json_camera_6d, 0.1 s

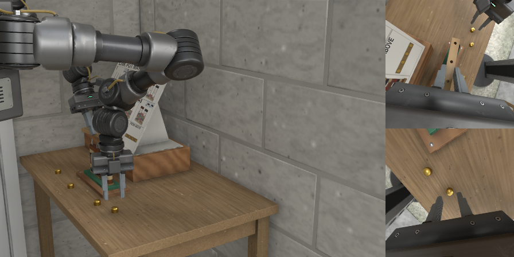R -222 184 1356, 0 96 27, 95 -8 29, 34. L -308 6 1546, 32 94 -10, -73 18 -65, 19. Camera 589, -1 -96 -26
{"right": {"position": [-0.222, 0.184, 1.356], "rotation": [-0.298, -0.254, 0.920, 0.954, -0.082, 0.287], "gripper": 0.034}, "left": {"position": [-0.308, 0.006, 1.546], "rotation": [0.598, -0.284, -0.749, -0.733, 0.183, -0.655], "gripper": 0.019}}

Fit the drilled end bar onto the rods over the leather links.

{"right": {"position": [-0.222, 0.184, 1.356], "rotation": [-0.298, -0.253, 0.920, 0.954, -0.082, 0.287], "gripper": 0.034}, "left": {"position": [-0.301, 0.019, 1.537], "rotation": [0.490, -0.261, -0.832, -0.831, 0.150, -0.536], "gripper": 0.009}}
